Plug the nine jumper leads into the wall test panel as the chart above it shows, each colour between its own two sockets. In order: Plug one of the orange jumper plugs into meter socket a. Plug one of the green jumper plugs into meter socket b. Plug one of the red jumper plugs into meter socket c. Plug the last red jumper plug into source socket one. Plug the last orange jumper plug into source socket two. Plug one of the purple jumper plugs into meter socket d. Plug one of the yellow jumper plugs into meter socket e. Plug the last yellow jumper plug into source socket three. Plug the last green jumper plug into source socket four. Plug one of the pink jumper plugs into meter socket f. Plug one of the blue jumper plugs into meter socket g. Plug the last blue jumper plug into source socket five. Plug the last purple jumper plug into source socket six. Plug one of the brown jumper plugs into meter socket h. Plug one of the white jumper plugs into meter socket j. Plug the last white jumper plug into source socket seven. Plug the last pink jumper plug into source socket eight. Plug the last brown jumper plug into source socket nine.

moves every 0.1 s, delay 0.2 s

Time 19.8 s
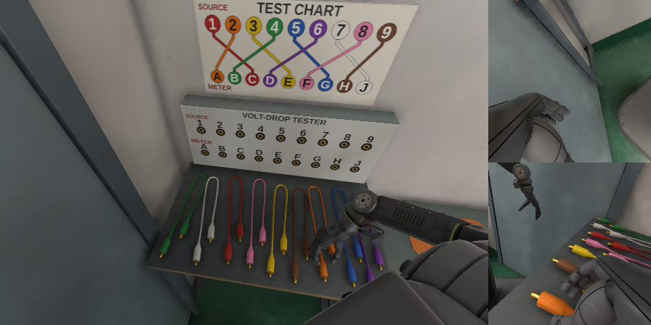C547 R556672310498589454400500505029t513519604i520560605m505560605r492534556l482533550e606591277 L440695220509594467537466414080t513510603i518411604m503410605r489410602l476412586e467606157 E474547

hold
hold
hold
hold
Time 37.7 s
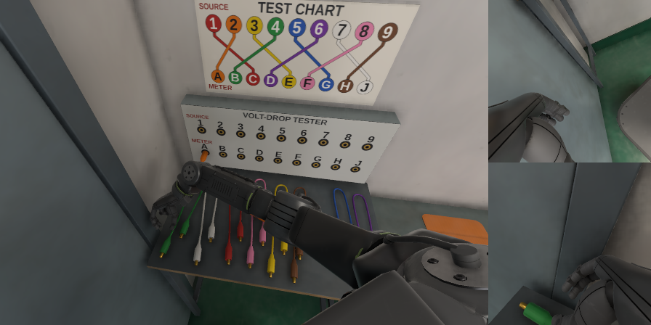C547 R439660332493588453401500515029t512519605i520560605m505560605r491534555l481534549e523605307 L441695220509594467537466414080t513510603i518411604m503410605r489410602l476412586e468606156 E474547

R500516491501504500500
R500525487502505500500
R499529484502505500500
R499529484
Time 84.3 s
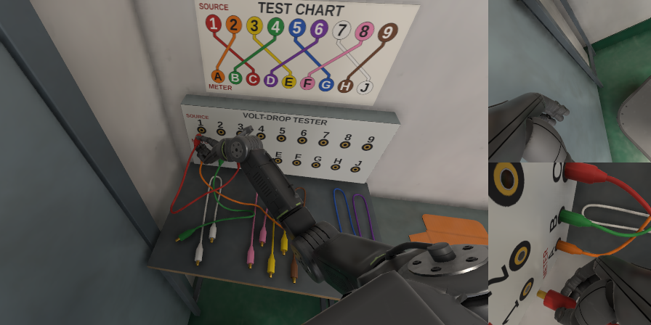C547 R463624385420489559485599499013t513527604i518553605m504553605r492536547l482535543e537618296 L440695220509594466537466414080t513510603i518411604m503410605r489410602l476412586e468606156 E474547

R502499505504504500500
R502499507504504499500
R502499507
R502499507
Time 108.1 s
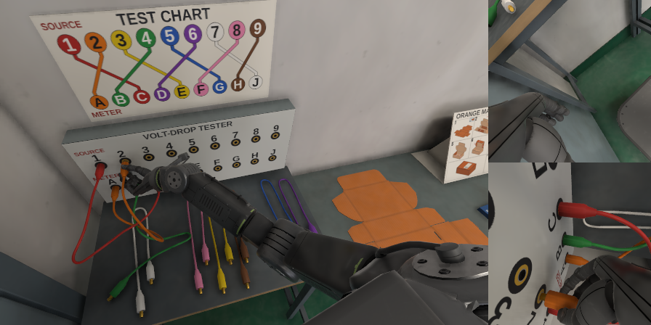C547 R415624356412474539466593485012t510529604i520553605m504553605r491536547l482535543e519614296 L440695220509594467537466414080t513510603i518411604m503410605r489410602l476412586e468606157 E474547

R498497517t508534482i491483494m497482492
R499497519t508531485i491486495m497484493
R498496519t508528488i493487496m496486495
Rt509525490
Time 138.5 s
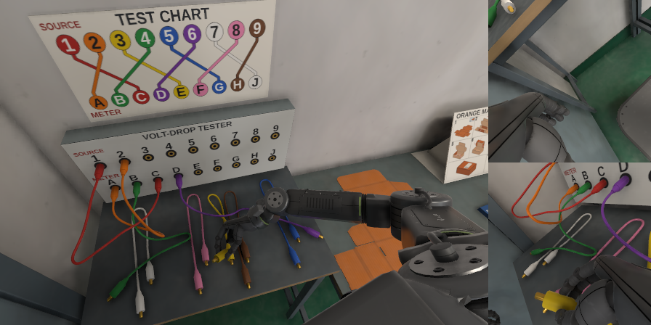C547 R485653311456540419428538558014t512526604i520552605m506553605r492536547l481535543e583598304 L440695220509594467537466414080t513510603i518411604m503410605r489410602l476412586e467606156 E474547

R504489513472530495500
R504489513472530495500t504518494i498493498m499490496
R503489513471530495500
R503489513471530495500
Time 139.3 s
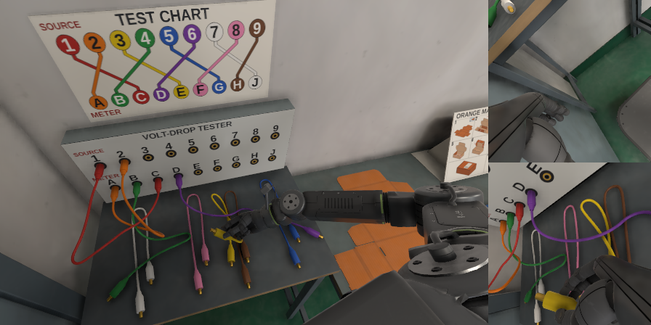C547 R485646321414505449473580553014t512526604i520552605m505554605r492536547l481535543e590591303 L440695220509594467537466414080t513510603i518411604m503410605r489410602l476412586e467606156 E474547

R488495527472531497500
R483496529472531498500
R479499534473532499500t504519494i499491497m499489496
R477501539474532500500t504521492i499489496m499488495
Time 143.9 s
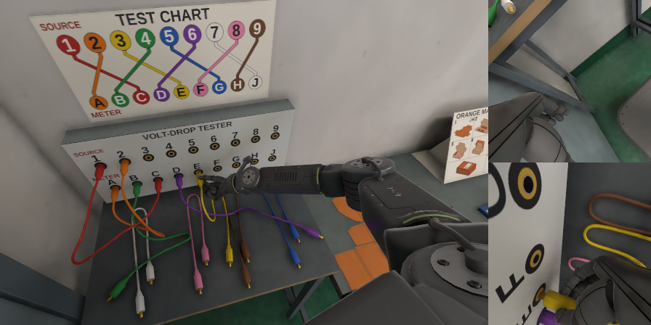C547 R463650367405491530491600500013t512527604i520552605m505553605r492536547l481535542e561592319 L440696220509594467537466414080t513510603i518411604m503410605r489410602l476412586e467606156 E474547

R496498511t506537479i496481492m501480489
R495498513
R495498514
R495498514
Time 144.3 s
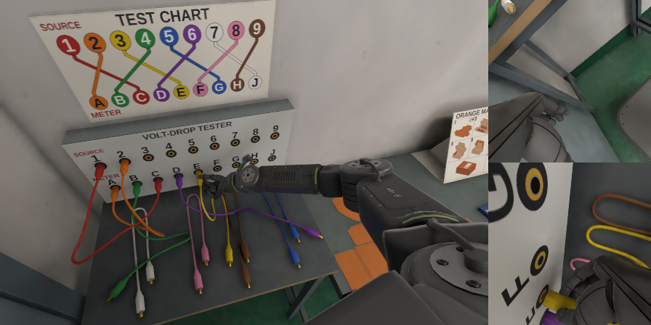C547 R463650370405491530491600500013t510527604i515552605m506553605r492536547l481535542e559593319 L440696220509594467537466414080t513510603i518411604m503410605r489410602l476412586e467606157 E474547

R494498515
R494498515m499481490
R494498513
R495498510
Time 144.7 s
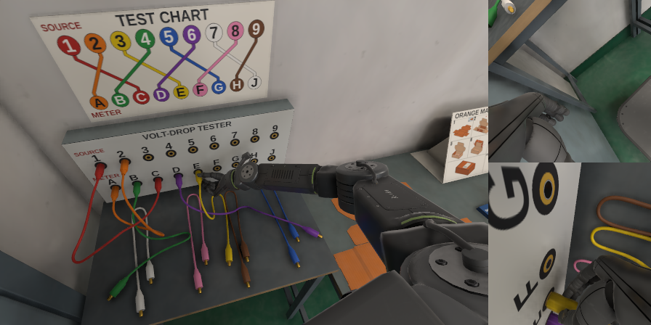C547 R462650372405491529491600500013t507527604i514551604m504553605r492536547l481535542e557595320 L440696221509594467537466414080t513510603i518411604m503410605r489410602l476412586e467606158 E474547

R496498505
R497498499
R498499495
R499499492
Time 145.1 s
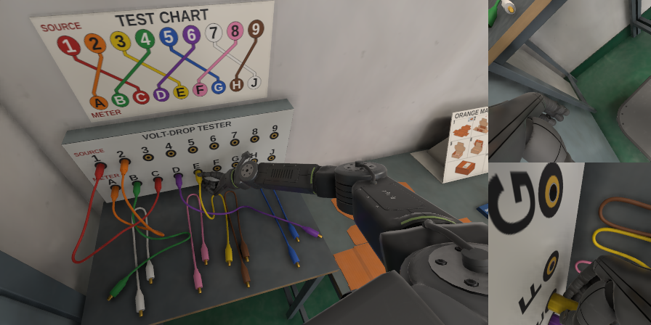C547 R462650372405491530491600500012t507527604i513551604m502553605r492536547l481535542e557594319 L440696220509594467537466414080t513510603i518411604m503410605r489410602l476412586e467606157 E474547

R499499492
hold
hold
hold
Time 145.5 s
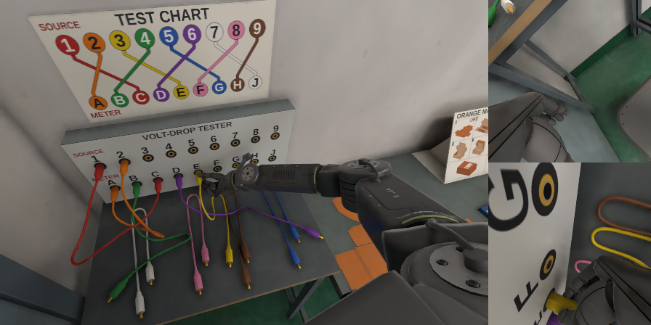C547 R463650370405491531491600501013t509527604i514551604m502552605r492536547l481535542e559593318 L440696220509594466537466414080t513510603i518411604m503410605r489410602l476412586e467606156 E474547

R499499494
Rt507537479
Rt505530486i503484494m502485493
Rt501511497i501495499m501495498
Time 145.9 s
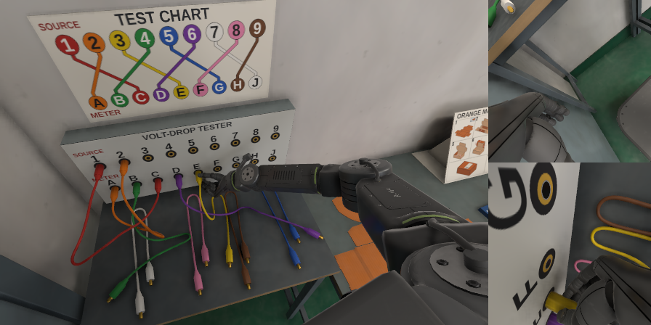C547 R463650370405491531491600501013t509527604i514551604m502552605r492536547l481535542e559593318 L440696219509594466537466414080t513510603i518411604m503410605r489410602l476412586e467606156 E474547

Rt500499500i499500500m499500500
Rt499499500i497501500m498501500
Rt499499499i498502499m499502499
Rt499499499m499502499
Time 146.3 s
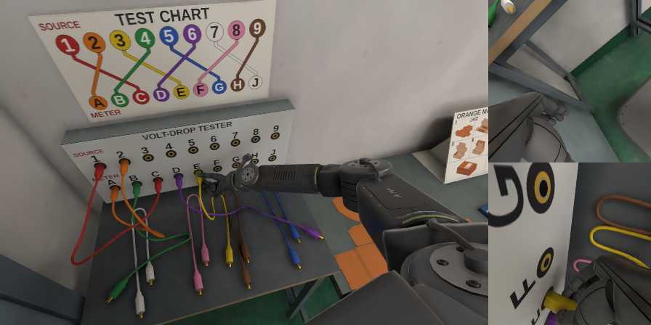C547 R463650369405491530491600501017t510524605i515553605m503554606r492536547l481535542e559593318 L440696220509594466537466414080t513510603i518411604m503410605r489410602l476412586e467606156 E474547

Rt500493500i500506500m500505500r500500501l500500501
Rt501492500i502509500m501505500r500498503l500499503
Rt502495501i504508501m502504501r500498505l501498505
Rt502499500i503503500m502502500r500499503l501499503
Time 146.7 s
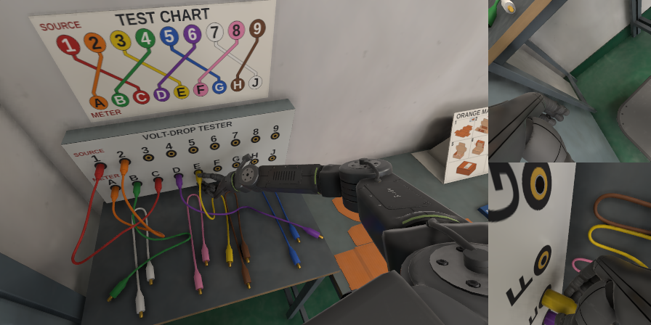C547 R463650369405491530491600500027t510519604i514559605m502558605r492536548l481535543e559593319 L440696220509594467537466414080t513510603i518411604m503410605r489410602l476412586e467606156 E474547

R501499499i503498500m502501500r500500502l501498503
R508500500t501501500i503497500r500500502l501499502
R518500501
R534501503r500500502l500500501
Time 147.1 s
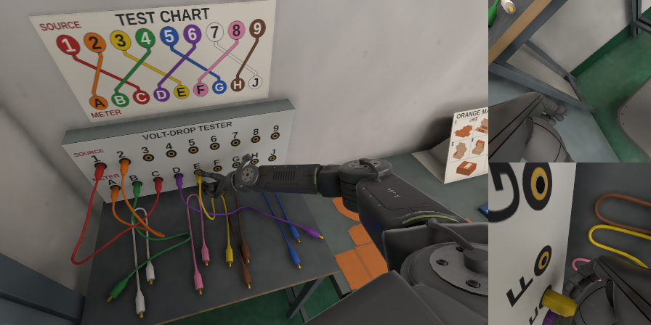C547 R463650369405491530491600500030t512518604i519561605m505560605r492534552l482532548e560593319 L440696220509594466537466414080t513510603i518411604m503410605r489410602l476412586e467606156 E474547

R549501505l500500501
R566502509503498498500r500500502l500500501
R578501513507495496500
R586500517514489492500l500500501e542496481
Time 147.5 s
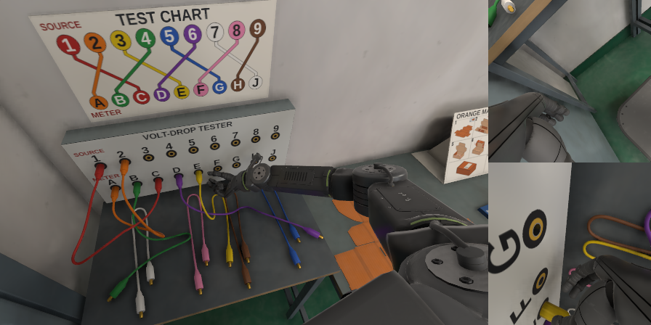C547 R476651371405491530491600500030t512518604i520560605m505560605r492534554l482532549e569594315 L440696220509594466537466414080t513510603i518411604m503410605r489410602l476412586e467606156 E474547

R589499519520483488500
R590499520523480486500
R590499521524479485500
R590499520524478486500
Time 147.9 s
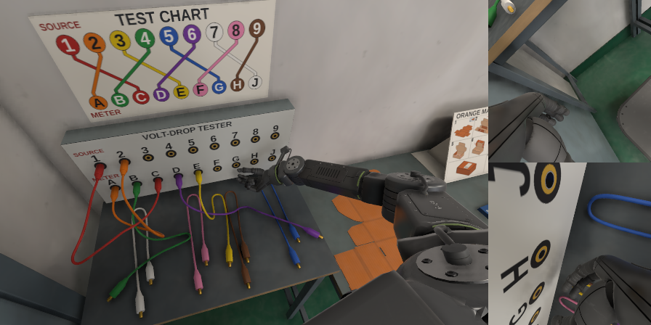C547 R502651376401498515501599517030t512518604i520560605m505560605r492534555l482532550e580593310 L440695220509594467537466414080t513510603i518411604m503410605r489410602l476412586e467606156 E474547

R589498519524477486500
R586498515525474485500
R581497511526471484500
R569496503527468484500
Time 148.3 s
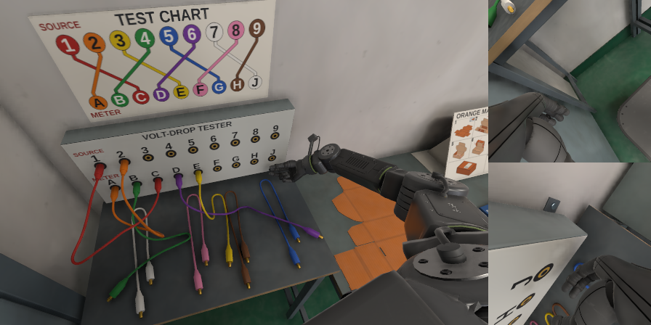C547 R530652382401512492508590542030t512518604i520560605m505560605r492534555l482532550e583591309 L440695220509594467537466414080t513510603i518411604m503410605r489410602l476412586e467606156 E474547

R554495495527466484500
R533495485527464485500e507487504
R514495476526462486500
R494495466524460488500
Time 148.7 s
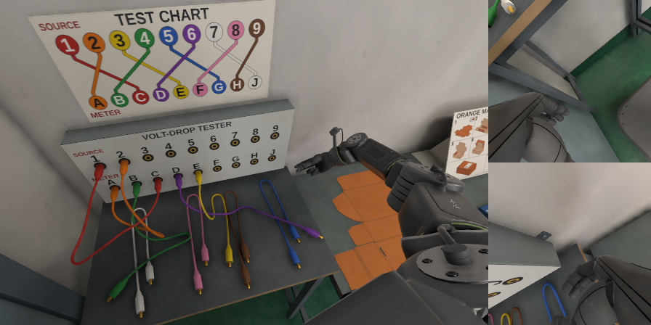C547 R549651381412534466503573568030t512518604i520560605m505560605r492534555l482532550e582588311 L440695220509594466537466414080t513510603i518411604m503410605r489410602l476412586e467606156 E474547

R477495458523459490500
R465496453522459492500
R457497452521458494500
R453498453520457497500
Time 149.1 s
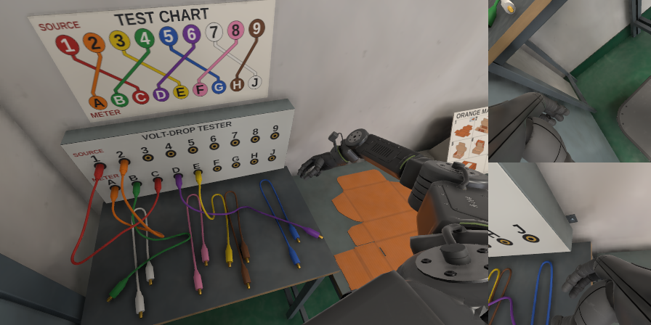C547 R546651370437555446478555581030t512518604i520560605m505560605r492534555l482532550e590584308 L440695220509594466537466414080t513510603i518411604m503410605r489410602l476412586e467606156 E474547

R450500454518456499500
R448502457517456502500
R446504458516456504500e486510507
R445506461516456506500
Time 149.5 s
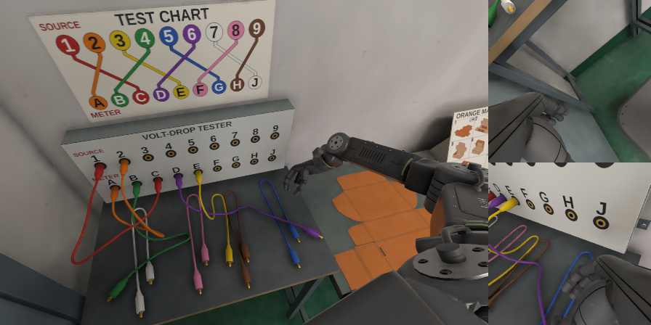C547 R533652355467569436444540572030t512518604i520560605m505560605r492534555l482532550e592583306 L440696220509594466537466414080t513510603i518411604m503410605r489410602l476412586e467606156 E474547

R445507463515456508500
R445508464515456511500
R446508466514457513500
R447508467514457515500
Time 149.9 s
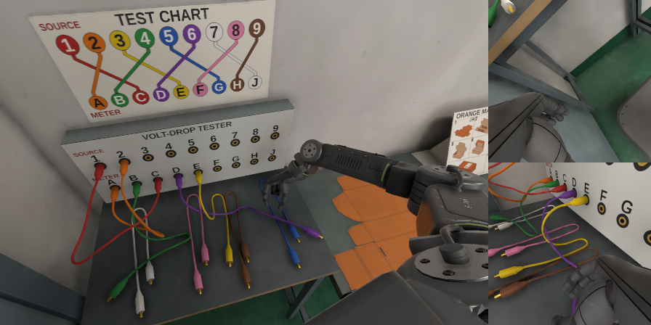C547 R517654344491578439413524544030t512518604i520560605m505560605r492534555l482532550e585588309 L440695220509594466537466414080t513510603i518411604m503410605r489410602l476412586e467606156 E474547

R448508468513459516500
R447508468511466514500
R447508468508475511500e465517506
R451507471505485507500
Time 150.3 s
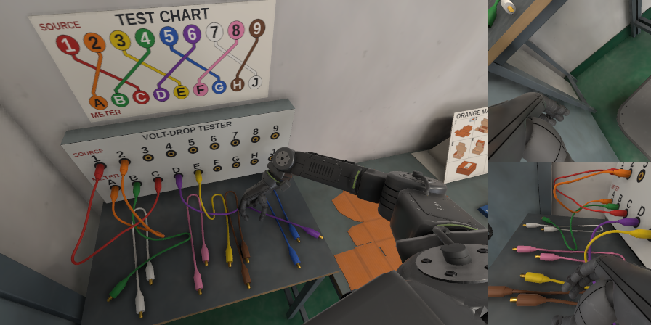C547 R502657335503586449400506504030t512518604i520560605m505560605r492534555l482532550e575595311 L440695220509594466537466414080t513510603i518411604m503410605r489410602l476412586e467606156 E474547

R458506476
R471504484
R484502490
hold
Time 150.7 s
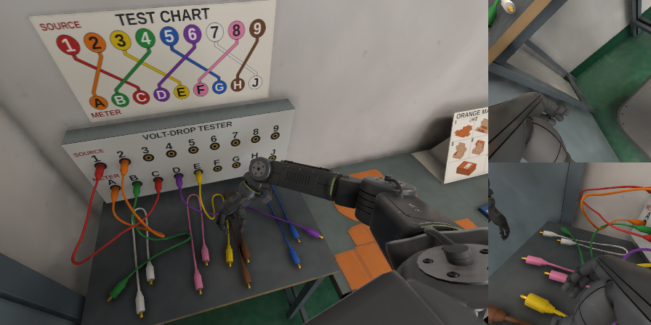C547 R488660327504588453400500491030t512518604i520560605m505560605r492534555l482532550e567599312 L440696220509594466537466414080t513510603i518411604m503410605r489410602l476412586e468606156 E474547

R499500498500500500500
hold
hold
R500507495
R500516490
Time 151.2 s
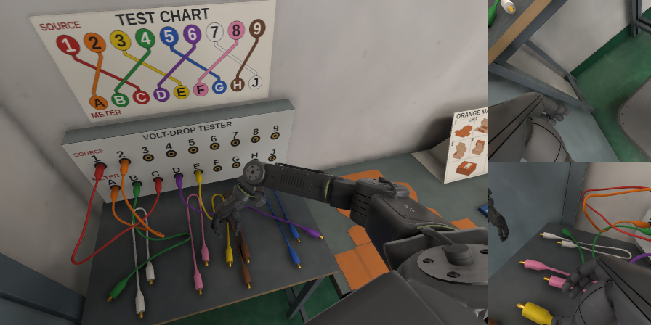C547 R486660326504588453400500491030t512518604i520560605m505560605r492534555l482532550e566600312 L440696220509594466537466414080t513510603i518411604m503410605r489410602l476412586e467606156 E474547

R501525484
R502530481
R502529482
R501527484
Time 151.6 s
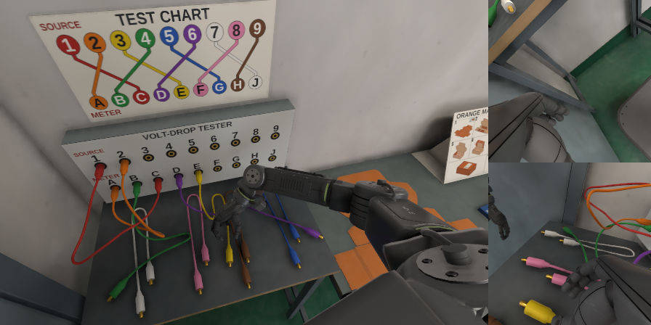C547 R487665323505588453400500491030t512518604i520560605m505560605r492534555l482532550e565602310 L440696220509594466537466414080t513510603i518411604m503410605r489410602l476412586e467606156 E474547

R501521487
R501516490
R500510494
R500505496
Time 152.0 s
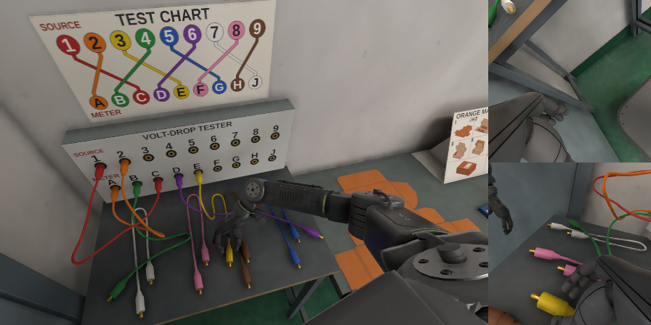C547 R487673319504588453400500491030t512518604i520560605m505560605r492534555l482532550e564606307 L440696220509594467537466414080t513510603i518411604m503410605r489410602l476412586e467606156 E474547

hold
hold
Rt500503500i500498500m500498500
R501499499t500508500i500492500m500492500
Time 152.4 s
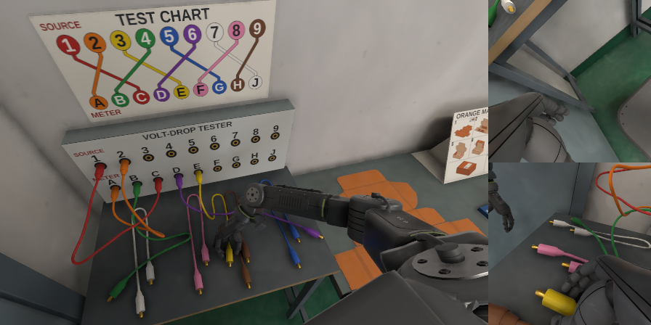C547 R487675318504588453400500491029t512518604i520560605m505560605r492534555l482532550e564606307 L440696220509594467537466414080t513510603i518411604m503410605r489410602l476412586e467606156 E474547

Rt500505500i500495500m500496500
Rt500506499i500498500r500500499l500501499
Rt501510497i499496499m500496499r500500497l501500498
Rt501508498i499497499m500497499
R499498499i499496499m500496499l501500498
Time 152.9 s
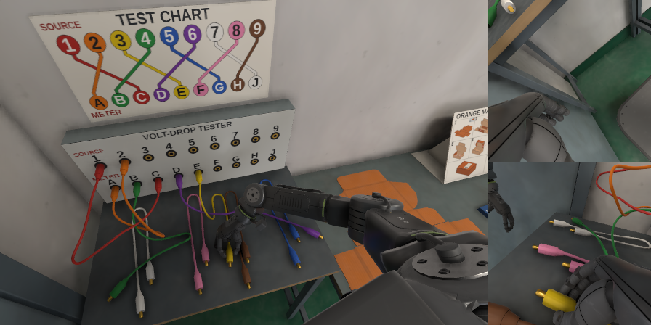C547 R487675318504588453400500491019t513525604i520555605m505556605r492534555l482533549e564606307 L440696220509594467537466414080t513510603i518411604m503410605r489410602l476412586e467606156 E474547

R499496499t501507498i500496499m500496498r500500498l500500498
R500491499r500500498
R500486499t501508498i500496499m500495499r500500498l500500498
R500479500r499500498
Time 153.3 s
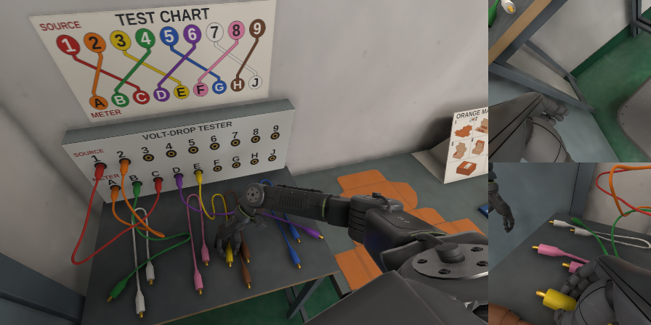C547 R487674318504588453400500491016t513526604i520554605m505555605r492534552l483533547e565606307 L440696220509594467537466414080t513510603i518411604m503410605r489410602l476412586e467606156 E474547

R500475499r499500498l501501498
R500480500t500509498i499495499r500500498l500501498
R500487499
Re502495504
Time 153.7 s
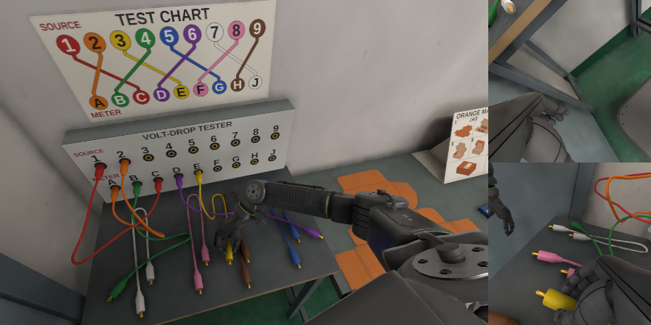C547 R487668318504588453400500491016t513526604i520554605m506554605r491534549l483533545e567603308 L440696220509594466537466414080t513510603i518411604m503410605r489410602l476412586e467606156 E474547

Rm499495498r500501499l500501499
hold
hold
hold
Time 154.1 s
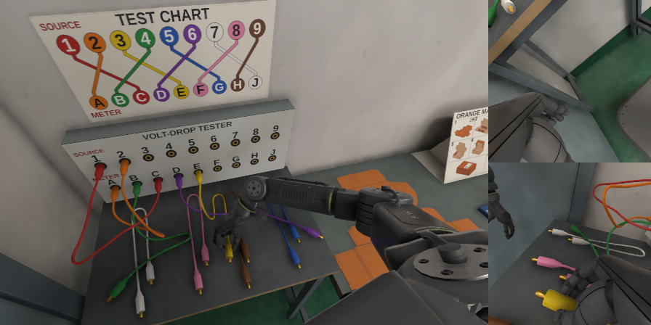C547 R487666318504588453400500491016t512526604i520553605m505554605r492535548l482534543e568602309 L440696220509594467537466414080t513510603i518411604m503410605r489410602l476412586e467606156 E474547

R499494502497505500500t502512497m500494498r499501499
R498488505494510499500t503517494i499493497m500491496
R496480509489518499500i499492497
R495474511485524498500t502518494i499491498m500490496
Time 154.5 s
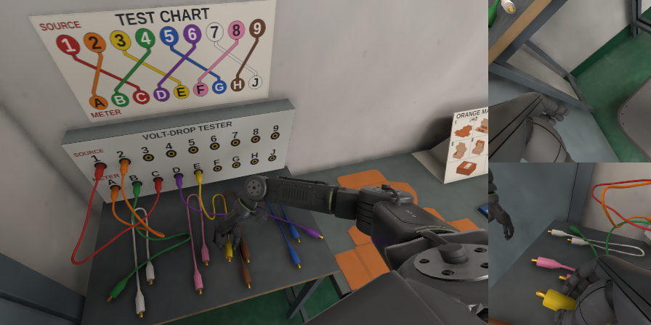C547 R487665318503587451400500494015t512526604i520553605m505554605r491536547l482535543e568602309 L440696220509594467537466414080t513510603i518411604m503410605r489410602l476412586e467606156 E474547

R494470513481528498500i499491498
R492467514479530498500t502519493l500501500
R490466514477531498500t502522491i498490496m499489495
R489466515476532498500t503524490i498489496m499487494
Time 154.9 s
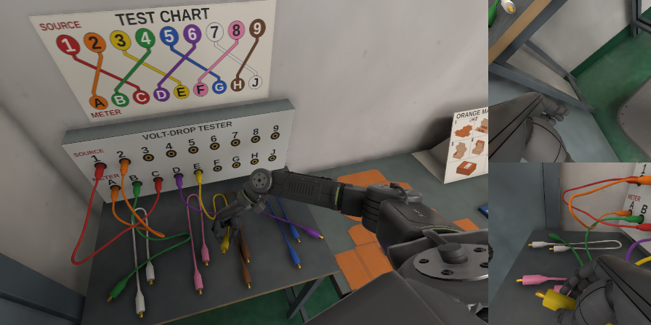C547 R485656322490577437402504521014t512526604i520553605m505554605r491536547l482535543e572600309 L440696220509594466537466414080t513510603i518411604m503410605r489410602l476412586e467606156 E474547

R488466514475532498500t504525490i498488496
R487466514475531499500
R485466512475530499500
R483466512474530499500e508489504
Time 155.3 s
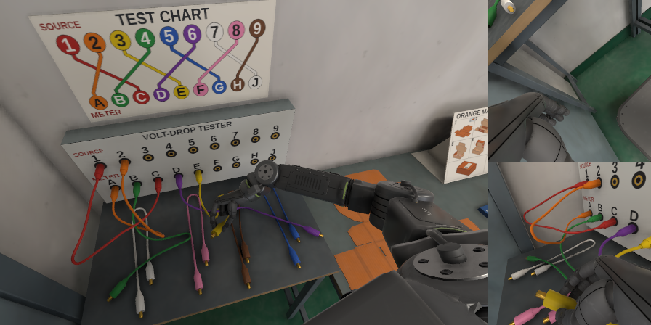C547 R480645326468560427415515550014t512527604i520552605m504554605r491536547l481535543e575598309 L440696220509594466537466414080t513510603i518411604m503410605r489410602l476412586e467606156 E474547

R481465512473530499500
R479465511473529500500
R478466511472529500500
R478466510472528500500
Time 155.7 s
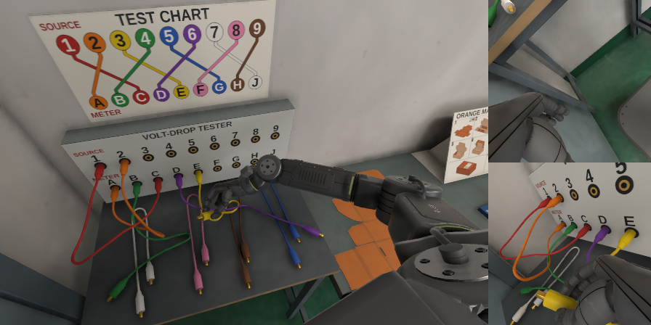C547 R474634330445540426434533567014t512527604i520552605m504554605r491536547l481535543e577595310 L440696220509594466537466414080t513510603i518411604m503410605r489410602l476412586e467606156 E474547

R478467509471528500500
R477467509471528500500
R477468509471528501500
R477468508471527501500
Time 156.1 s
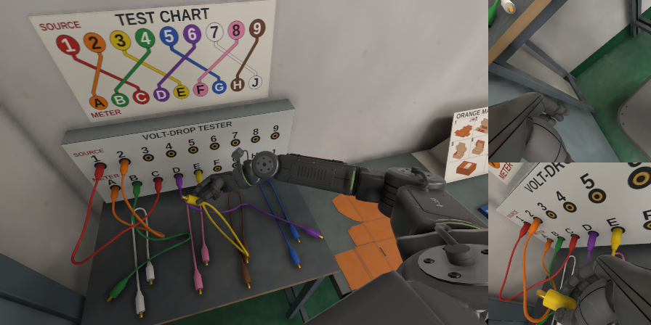C547 R466624334425519437455554571014t513527604i520553605m504554605r491536547l481535543e577591313 L440696220509594466537466414080t513510603i518411604m503410605r489410602l476412586e467606156 E474547

R477469507471527501500
R477470507470526501500
R476471507470526501500
R476473506469526501500
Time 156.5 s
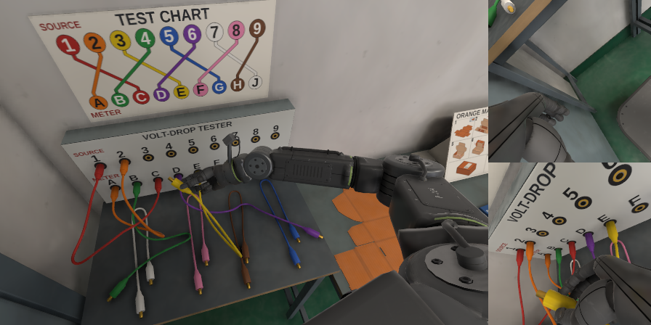C547 R459614337409502458474575561013t513527604i520553605m504553605r491536547l481535543e575587317 L440696220509594466537466414080t513510603i518411604m503410605r489410602l476412586e467606156 E474547

R475477505469526501500
R475482505469527500500
R474492503469527500500e466537489
R473502502470527500500e456553476
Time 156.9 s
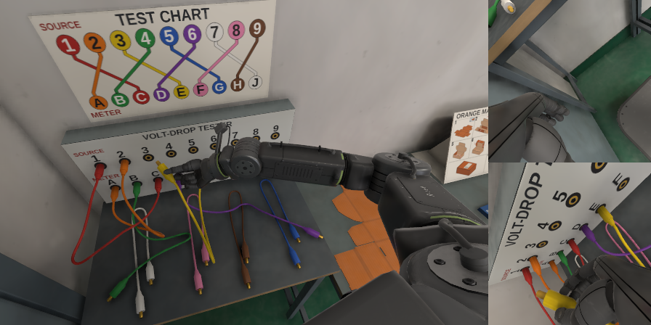C547 R451606340402493484487591539013t513527604i520553605m504554605r491536547l481535543e569589318 L440696220509594466537466414080t513510603i518411604m503410605r489410602l476412586e467606156 E474547

R472518501470527500500e443574454
R473531502470527500500e431579436
R474541509472526501500e428567433
R476544516475523501500e434545443
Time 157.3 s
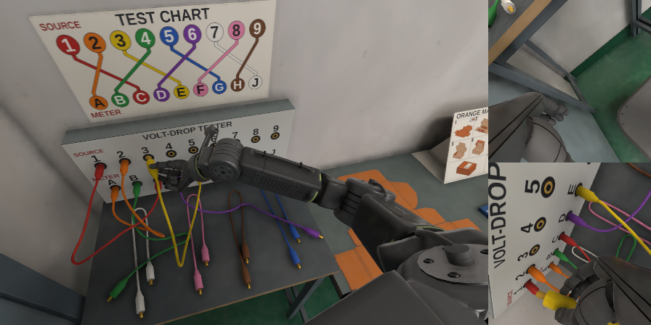C547 R442609342401492513494599512013t512527604i520553605m504554605r491536547l481535543e554608308 L440695220509594466537466414080t513510603i518411604m503410605r489410602l476412586e467606156 E474547

R479539522483517500500e448521466
R482530524490510500500
R488519519
hold
